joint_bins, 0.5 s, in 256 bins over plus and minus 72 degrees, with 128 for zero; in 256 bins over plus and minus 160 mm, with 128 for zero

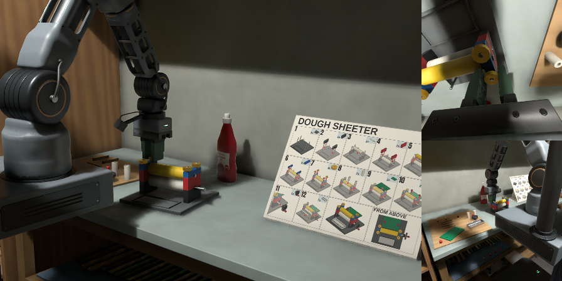R joints -5 27 124 0 30 2, 429 34 108, 0 0 -100, -5 100 0, 22. Torso joints 450. Base. Camera -606 -1067 483, 74 64 -22, 66 -75 0

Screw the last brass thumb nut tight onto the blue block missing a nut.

128 128 128 128 128 233 37 128 128 128 128
